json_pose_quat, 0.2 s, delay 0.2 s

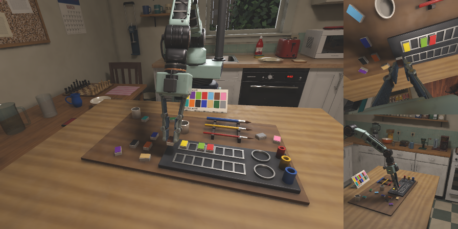R 746 73 88, 34 0 -94, -2 100 -1, 20. Base. Camera 1168 230 383, -84 -30 -45, -32 95 -4
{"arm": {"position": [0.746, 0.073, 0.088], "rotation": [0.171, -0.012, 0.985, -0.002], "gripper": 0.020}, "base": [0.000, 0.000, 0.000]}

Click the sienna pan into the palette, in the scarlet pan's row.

{"arm": {"position": [0.724, 0.177, 0.094], "rotation": [0.170, -0.013, 0.985, -0.001], "gripper": 0.000}}
